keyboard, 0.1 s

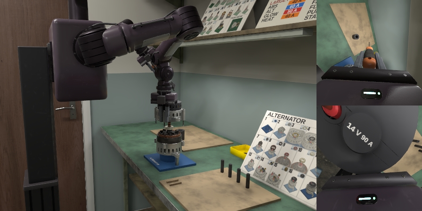R 27 268 1178, 1 100 2, 93 0 -36, 15. L -2 57 1493, 59 76 26, 79 -61 -3, 31. Base. Camera 494, 0 17 99, 100 0 0

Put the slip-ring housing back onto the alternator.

R> f6 x15 L> x8
